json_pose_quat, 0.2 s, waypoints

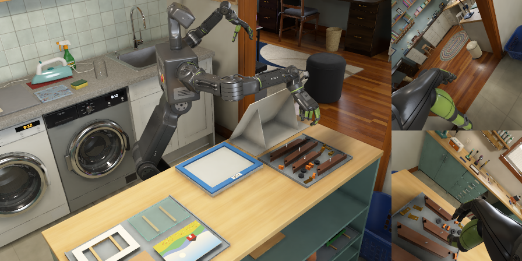R 485 -533 210, 0 1 -100, 45 -89 -1, 38, tips 15 20 124, 24 73 125, 7 73 125, -10 40 66, -21 39 60. L 508 337 331, 0 0 -100, -100 0 0, 96, tips 15 12 123, 21 -106 124, 4 -106 125, -13 -107 122, -28 -104 102. Base. Camera -333 -1862 1061, 19 84 -50, 96 -26 -6
{"right": {"position": [0.485, -0.533, 0.210], "rotation": [0.004, -0.973, -0.233, 0.001], "gripper": 0.038, "thumb": [0.015, 0.020, 0.124], "index": [0.024, 0.073, 0.125], "middle": [0.007, 0.073, 0.125], "ring": [-0.010, 0.040, 0.066], "little": [-0.021, 0.039, 0.060]}, "left": {"position": [0.508, 0.337, 0.331], "rotation": [0.001, 0.707, -0.707, -0.001], "gripper": 0.096, "thumb": [0.015, 0.012, 0.123], "index": [0.021, -0.106, 0.124], "middle": [0.004, -0.106, 0.125], "ring": [-0.013, -0.107, 0.122], "little": [-0.028, -0.104, 0.102]}, "base": [0.000, 0.000, 0.000]}

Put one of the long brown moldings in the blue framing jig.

{"right": {"position": [0.483, -0.519, 0.152], "rotation": [0.001, -0.973, -0.232, 0.003]}, "left": {"position": [0.508, 0.338, 0.331], "rotation": [0.001, 0.707, -0.707, 0.000]}}
